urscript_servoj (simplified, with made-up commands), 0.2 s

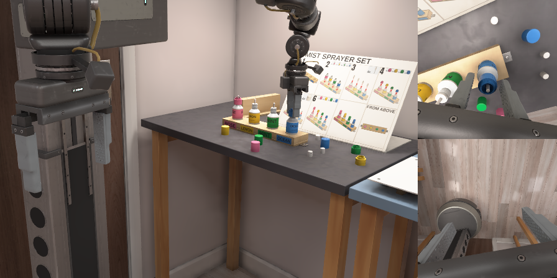R joints -48 125 24 114 -54 9 139, 432 -463 231, 0 0 -100, 0 -100 0, 110. L joints 84 3 111 106 71 -11 -157, 374 516 101, 0 0 -100, 66 -75 0, 43. Torso joints 880. Base. Camera 880 -860 447, -49 82 -29, 86 51 1
right: servoj([-0.8464, 2.1837, 0.4201, 1.9953, -0.9450, 0.1573, 2.4257])
right: rq_move(0)
left: servoj([1.4679, 0.0517, 1.9453, 1.8529, 1.2442, -0.1979, -2.7411])
left: rq_move(155)
set_torso([0.880])
set_base([0.000, 0.000, 0.0000])

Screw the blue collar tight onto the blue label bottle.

left: servoj([1.4881, 0.0594, 1.9608, 1.8574, 1.2244, -0.1844, -2.4974])
set_base([0.000, 0.000, 0.0002])
